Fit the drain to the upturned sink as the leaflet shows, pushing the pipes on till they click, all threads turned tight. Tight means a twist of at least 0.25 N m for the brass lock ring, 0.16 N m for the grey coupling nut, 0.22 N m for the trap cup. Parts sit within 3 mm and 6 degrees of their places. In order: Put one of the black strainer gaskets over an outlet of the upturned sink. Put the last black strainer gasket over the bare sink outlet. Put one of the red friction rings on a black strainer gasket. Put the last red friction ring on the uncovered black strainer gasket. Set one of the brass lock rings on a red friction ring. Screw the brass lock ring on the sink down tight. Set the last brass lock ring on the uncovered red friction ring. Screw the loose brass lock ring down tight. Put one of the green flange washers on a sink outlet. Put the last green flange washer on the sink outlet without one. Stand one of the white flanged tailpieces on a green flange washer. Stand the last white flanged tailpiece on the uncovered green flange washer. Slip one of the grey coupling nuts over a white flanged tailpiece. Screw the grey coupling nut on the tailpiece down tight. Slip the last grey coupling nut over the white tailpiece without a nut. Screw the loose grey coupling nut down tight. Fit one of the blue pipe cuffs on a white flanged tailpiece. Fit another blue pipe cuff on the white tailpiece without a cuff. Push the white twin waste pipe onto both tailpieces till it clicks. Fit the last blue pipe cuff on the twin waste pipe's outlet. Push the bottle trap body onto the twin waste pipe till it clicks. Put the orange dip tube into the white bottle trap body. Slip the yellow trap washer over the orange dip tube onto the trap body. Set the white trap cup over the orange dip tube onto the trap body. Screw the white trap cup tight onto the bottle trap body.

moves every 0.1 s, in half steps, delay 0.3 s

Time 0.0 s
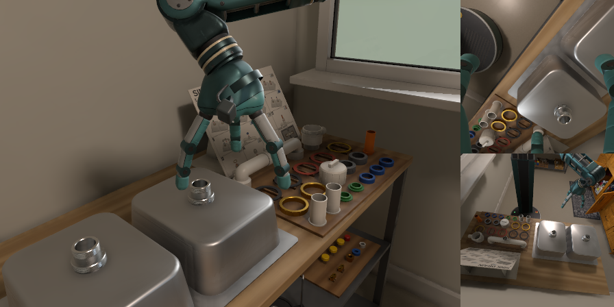C525 R500564374500600500416500554148t500416653i573542653m427542653e548487388

hold
B500500504
B500500514
B500500529
R500500497 B500500543
R501500494 B500500554
B500500562
R501500497 B500500568
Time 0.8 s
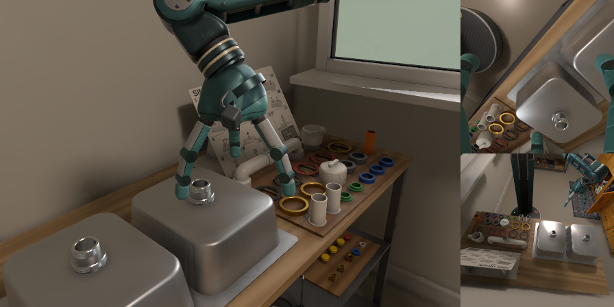C525 R501564366500600500413500549148t500416653i573542653m427542653e548487383

B500500572
B500500573
B500500571
B500500565
B500500558
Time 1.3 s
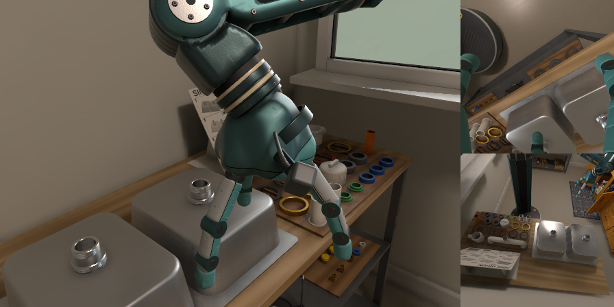C525 R510564328500600500403500526148t500416653i573542653m427542653e551487359

B500500548
B500500536
B500500522
R498500504 B501500509
R496500504 B508500501
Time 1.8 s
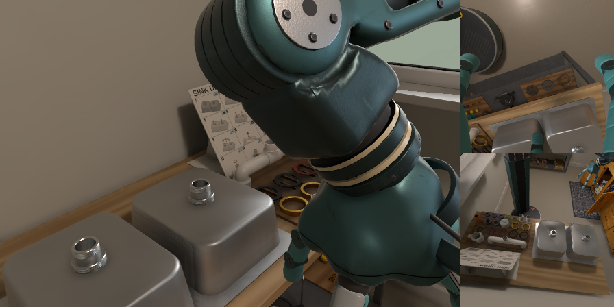C525 R525564298500600500400500504148t500416653i573542653m427542653e559487336

B522500498
B538500498
B549500499
B554500499
B554500499
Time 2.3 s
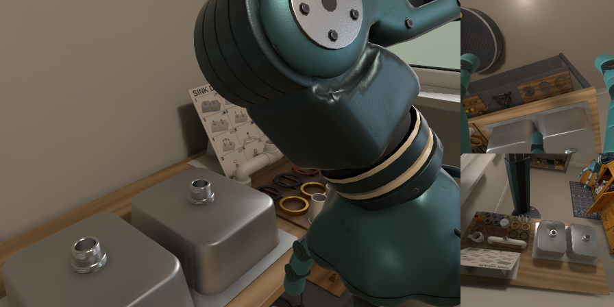C525 R522564296499600500400499501148t500416653i573542653m427542653e556488332

B548500499
B538500500
B524500500
hold
hold
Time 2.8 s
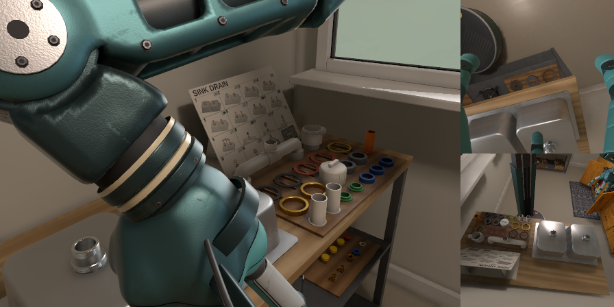C525 R491565297501600500400501502148t500416653i573542653m427542653e528488333

hold
hold
hold
hold
hold
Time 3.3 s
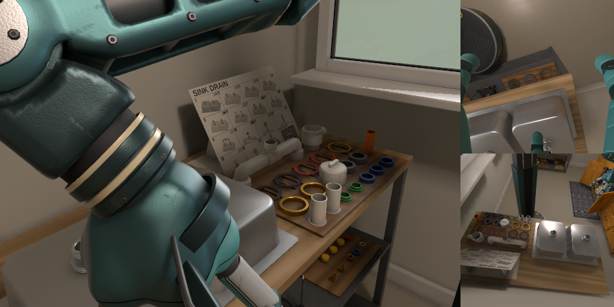C525 R489564296500600500400500502148t500416653i573542653m427542653e522488333

hold
hold
hold
hold
hold
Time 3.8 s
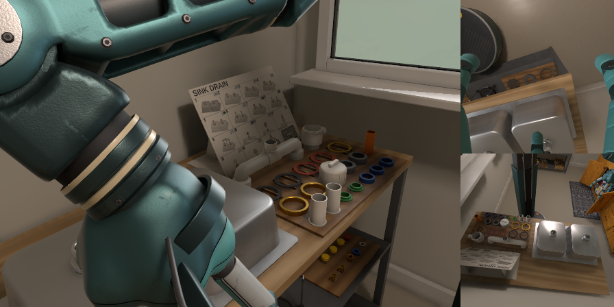C525 R488565297500600500400500502148t500416653i573542653m427542653e522488333

hold
hold
hold
hold
hold
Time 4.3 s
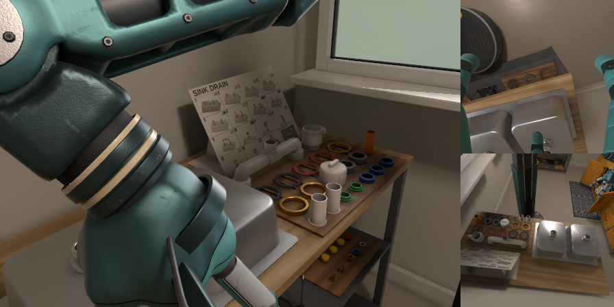C525 R488565296500600500400500502148t500416653i573542653m427542653e522488333

hold
R485500511496498500500t500503500i497498500m503498500
R468500525490498501500t500509500i493496500m507496500
R447500542482496503500t500512500i490494500m510494500
R433500558478494506500t500510500i491495500m509495500
R420498577475494508500t500507500i491495500m509495500
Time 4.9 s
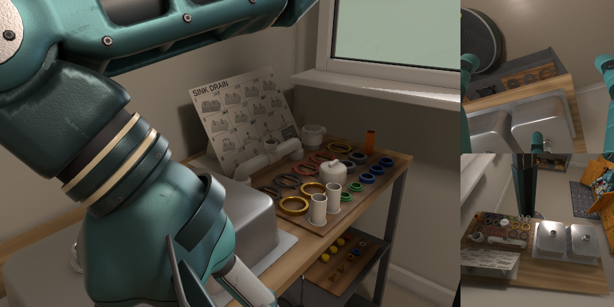C525 R487564297500600499400500501148t500417653i572541653m428541653e522489334

R417498589471492510500t500505500i491495500m509495500
R420496597471490514500t500505500i492496500m508496500e467506583
R428496598473490516500t500506500i497498500m503498500e477514582
R445496583479492516500t500501500e481508566
R461498567485492513500t500509500i484491499m516491499e486502553
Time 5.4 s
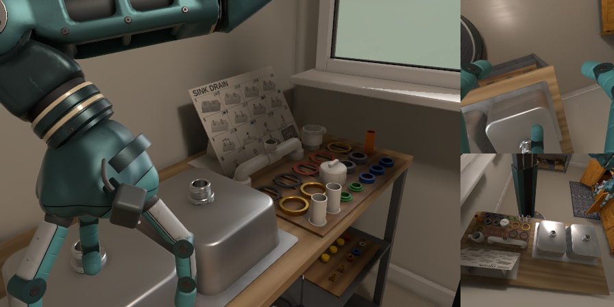C525 R468564314494597477400493496117t500432653i557533653m443533653e514492351

R469496557487494513500t500499500i499499500m501499500e485478541
R472498554489494511500t500502500i499500500m501500500e490478543
R473496556491494513500i507504500m493504500e494506543
R475498560491494513500e497524542
R477496562491492513500e499508542
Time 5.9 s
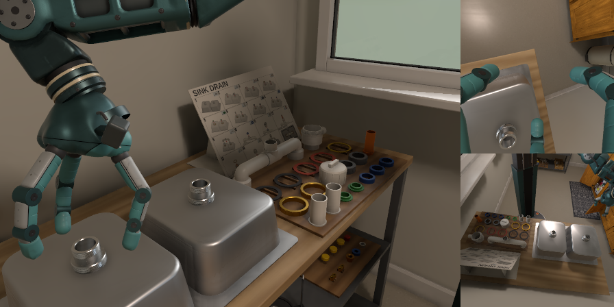C525 R454563335485589458403479491094t500440653i546526653m454526653e509492369

R479500566489492515500e498514546
R477496588488488521500e503526562
R479498614488484525500e512528575
R486500626490482529500
R497500629493480531500
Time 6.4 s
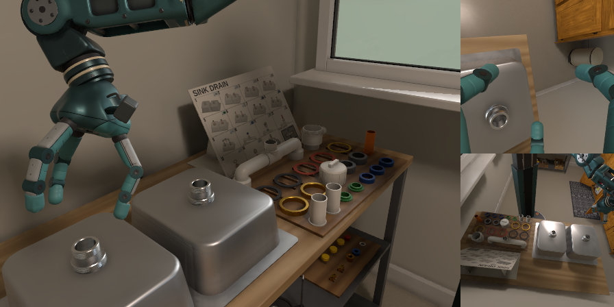C525 R447562352477582448407466487105t500439653i552530653m448530653e508494381

R508504626496478530500
R516508625501478532500
R528512618503476532500
R538514617508474529500
R547518612512472527500
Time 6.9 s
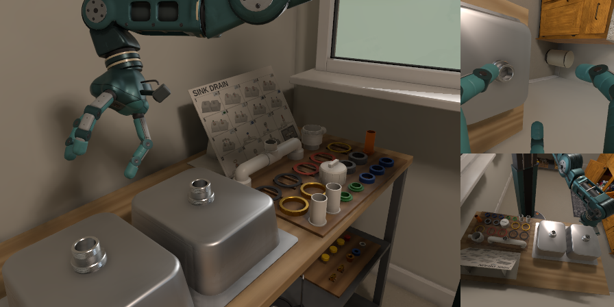C525 R444562385468570436423441475105t500439653i552530653m448530653e513504402

R555524610516472527500
R563528603520470524500
R570530597524468522500
R576532590528468520500
R581534584531468515500
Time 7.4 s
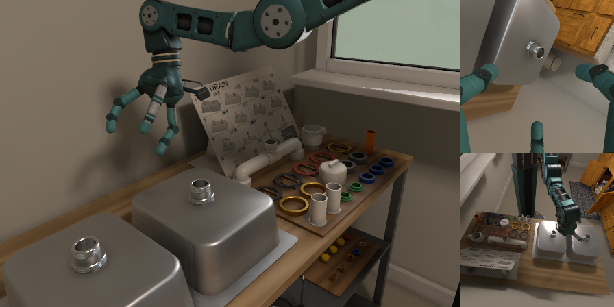C525 R456566418465566433451426453105t500439653i552530653m448530653e525517417

R585534579535466511500
R590536575537466507500
R594534568540466503500
R599530562544464500500
R603522556550464494500
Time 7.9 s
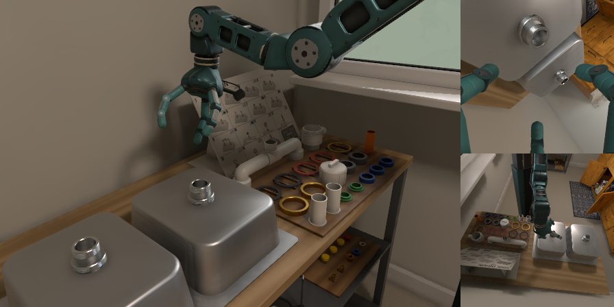C525 R477575443473578443483438424105t500439653i552530653m448530653e541531422

R602514550551466490500
R596504542547470488500
R583496531541474487500
R562492521531482487500
R541492511521488492500
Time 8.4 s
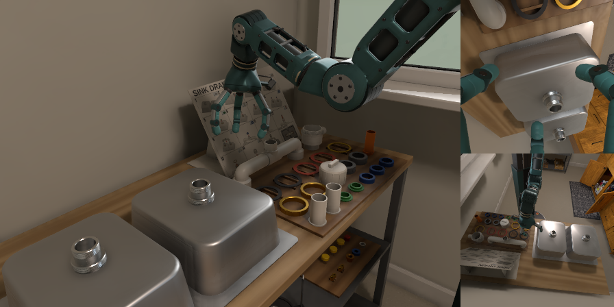C525 R505583461489596475511476403105t500439653i552530653m448530653e558546415

R518494504512494495500
R504498502
hold
hold
R500482500t500503500i498499500m502499500
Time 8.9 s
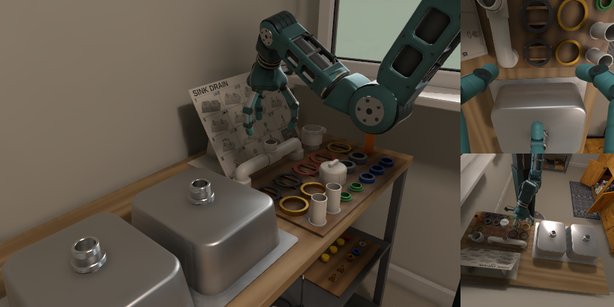C525 R521581467500600500525500403105t500439653i552530653m448530653e567553407

R502470500t500508500i492495500m508495500
R510500501t500502500i499499500m501499500
R514538501t500506500i492495500m508495500
R510548499t500498500i502501500m498501500
R504538500
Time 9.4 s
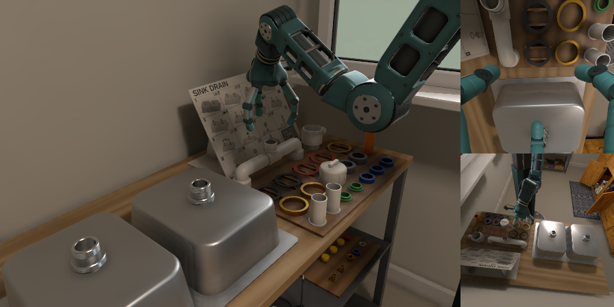C525 R521578467500600500525500403099t500443653i550529653m450529653e566552408

R502520500
R500506500
hold
hold
R500502498
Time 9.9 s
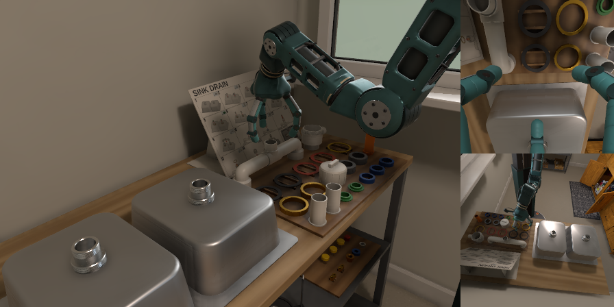C525 R523587467500600500525500403097t500443653i549528653m451528653e569554406

R500512498e500512500
R500526500e500526500
R500538500e500536500
R500546500e502540500
R500550500e502542498
R500542500e502542500
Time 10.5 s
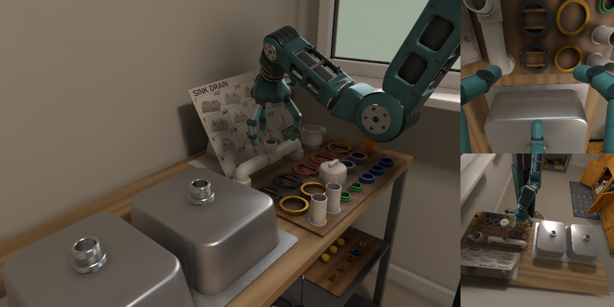C525 R523590467500600500525500403098t500443653i550529653m450529653e570557405

R500542500e500542500
R500542500e500542500
R500540500e500542500
R500538500e500542500
R500542500e500540500
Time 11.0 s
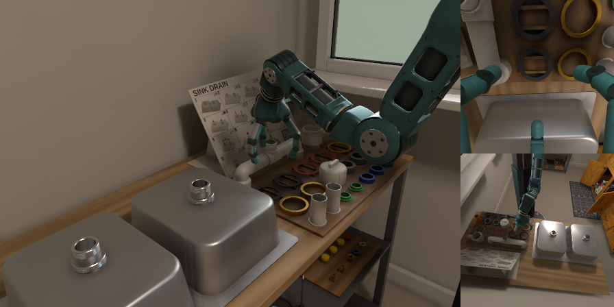C525 R523603467500600500525500403098t500443653i550529653m450529653e570568405

R500540500e500540500
R500538500e500540500
R500536500e500540502
R500540500e500540500
R500538500e500540502
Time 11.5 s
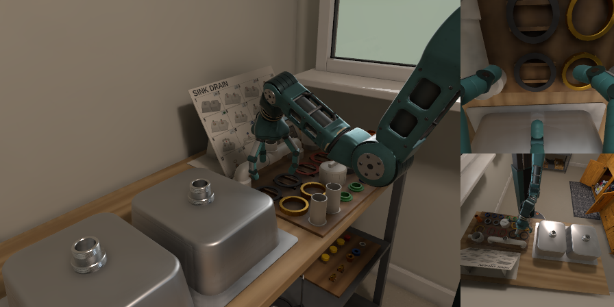C525 R523614467500600500525500403098t500443653i550529653m450529653e570580405

R500528500e498538504
R500512500e498524504
hold
hold
hold
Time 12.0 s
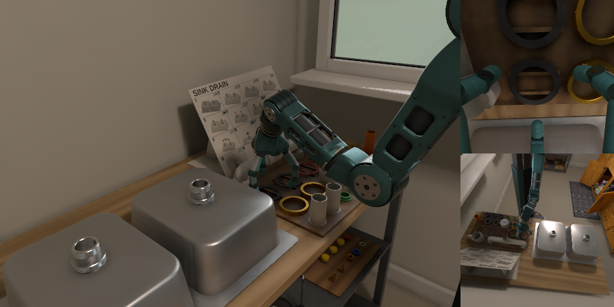C525 R523624467500600500525500403098t500443653i550529653m450529653e570591405

hold
R500506500
R500522500
R500536502
R500536502
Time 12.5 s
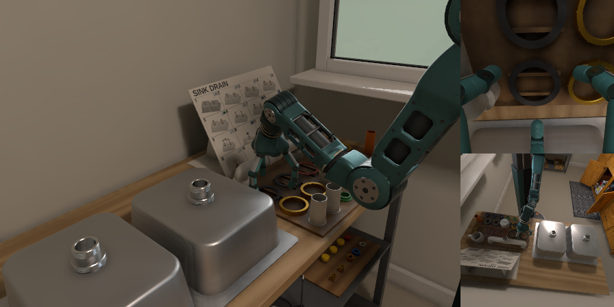C525 R523625467500600500525500403098t500443653i550529653m450529653e570592405

R500530500
R500518500
hold
hold
Rt500502500i498499500m502499500
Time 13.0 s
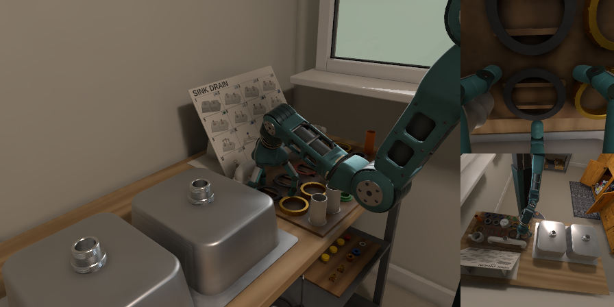C525 R523633467500600500525500403098t500443653i550529653m450529653e571592404

Rt500505500i496498500m504498500
hold
Ri496498500m504498500
Rt500504500i496498500m500500499
Rt500504500i496498500
Rt500504500i496498500
Rt500505499i496497500
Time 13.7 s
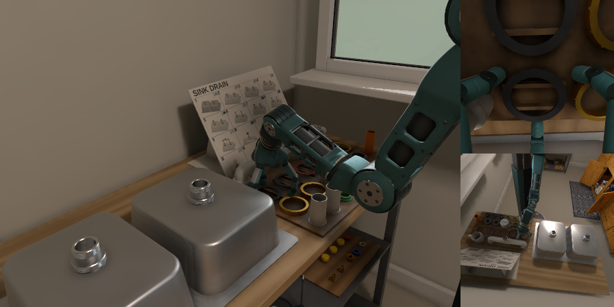C525 R523633467500600500525500403092t500447653i548528652m452528653e571592404

Rt500505499i496497500
Rt500505500m500500501
Rt500505500i496497500
Rt500499500
Ri496497500
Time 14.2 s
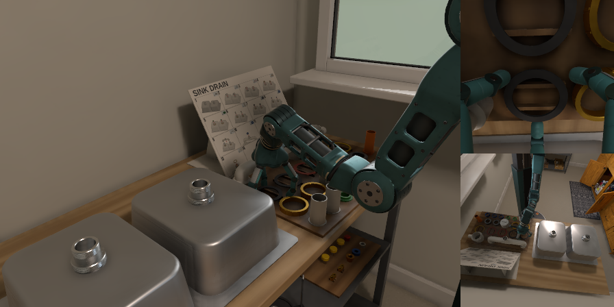C525 R523633467500600500525500403086t500455652i545526652m452528652e571592404

Ri496497500m500500499
hold
Ri496497500m499500500
hold
Ri496497500
hold
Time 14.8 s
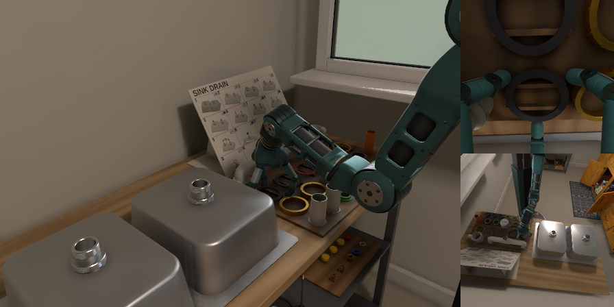C525 R523633467501600500525500403084t500454652i541524653m451529652e571592404

Ri496497500
hold
Ri496497500
Ri495497500
hold
hold
Ri495497500
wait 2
Ri495497499
hold
Rt500502500i497498499m502499500
Rt500505500i493496499m507496500
Rt500509498i489494497m512493499
Ri487493497m512493499
Rm512493499
Rt500506499
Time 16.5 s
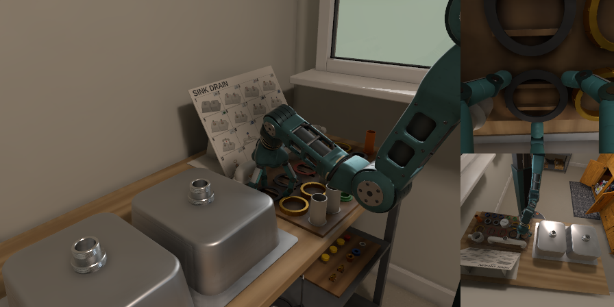C525 R523633467500600500525500403078t500456652i537521652m452528653e571592404

Rm513493499
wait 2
R498480500
R498452500
R496424498500500500500
R493406491500498500500
R478404474500496500500
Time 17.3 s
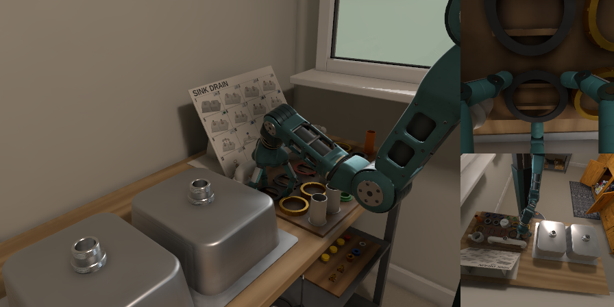C525 R523631467500600500525500403076t500457652i535520652m452527652e571592404

R458412457500492500500
R443426444498490498500
R436438435498488498500
R432450429500488500500
R430456426500488500500
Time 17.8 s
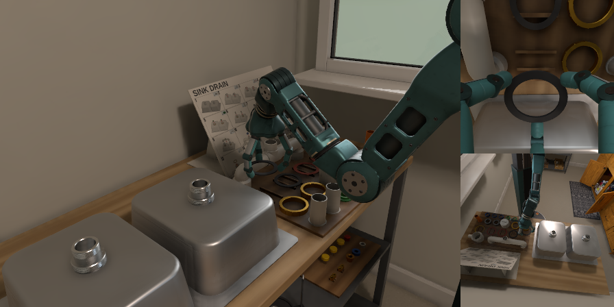C525 R518608462499600501529501404076t500457652i535520652m452527652e563589408

R430462426498486500500
R427466424498486500500
R425470424498486500500
R425472424500486500500
R425476422500486500500
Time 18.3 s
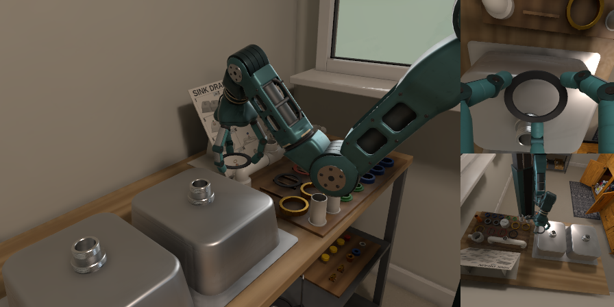C525 R499594443500600500540500408076t500457652i535520652m452527652e548582405

R425480422500486500500
R425482422498486500500
R423486422498486502500
R423490422500486502500
R425492422500486502500t500507499i489495497m512494499
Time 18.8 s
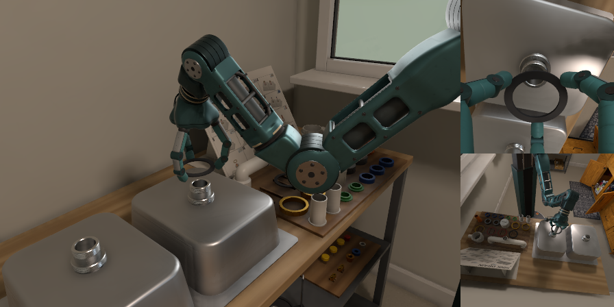C525 R479587421501600501552500414076t500457652i535520652m452527652e534574395

R425494422500486502500
R423500420498486502500
R423506420498486500500
R425514422500486500500
R430528428500488502500i489495498
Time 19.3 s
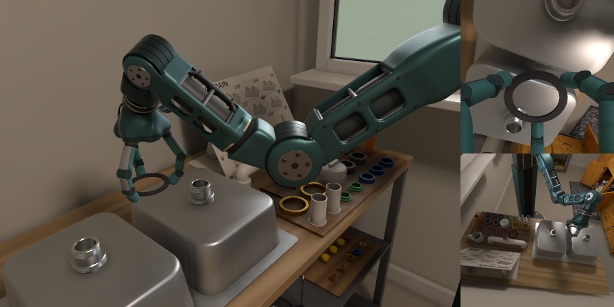C525 R458584399501600501563500422076t500457652i535520652m452528652e523563384

R439540439500490504500i489495498
R461544463498494502500i489495498
R483538483498496502500i489495498
R496524498i489495497
R500510502i489495497
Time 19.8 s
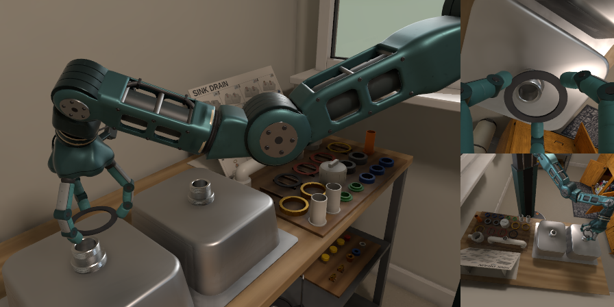C525 R438590379501600501572500430076t500457652i535520652m452527652e514548373

Ri489495497
Ri489495498
R500502500i489495498
R498514502i489495498
R496526502i489495497
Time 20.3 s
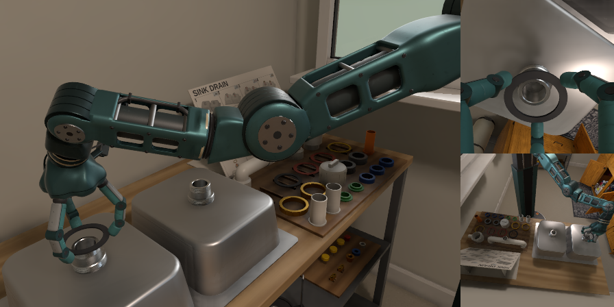C525 R436595376500600500573500432076t500457652i535520652m452528652e514547373

R496532502i489495497
R498530500i489495497
R500524500i489495498
R500518500i489495498
R502516500i489495498
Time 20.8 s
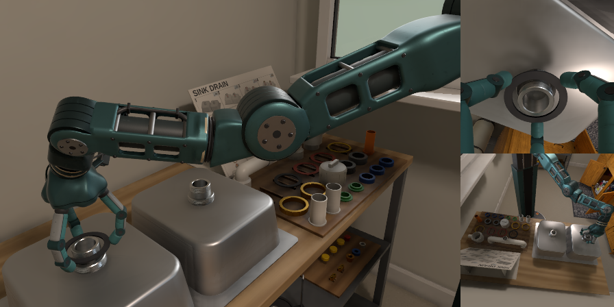C525 R435601377500600500573500432076t500457652i535520652m452528652e513546373

R500514500t500506499i492496498m509495499
R500508500t500502500i497499500m503498500
Rt500499500i501500500m499500500
Rt500499500m499501500
Rt500498500i501501500m499501500
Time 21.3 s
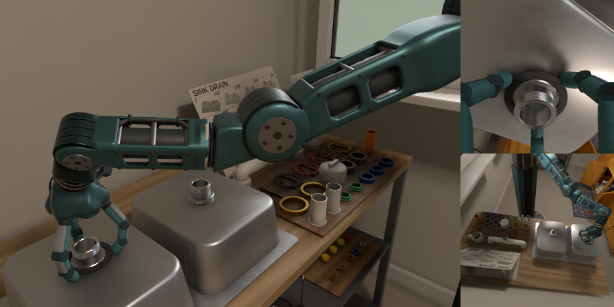C525 R435606377500600500573500432077t500457652i535520652m452528652e514547373

Rt500497500i502501500m498501500
Rt500493500i506504500m495503500
Rt500488500i514508500m491505500
Rt500486500i516509500m489506500
Rm493504500
Rm498501500
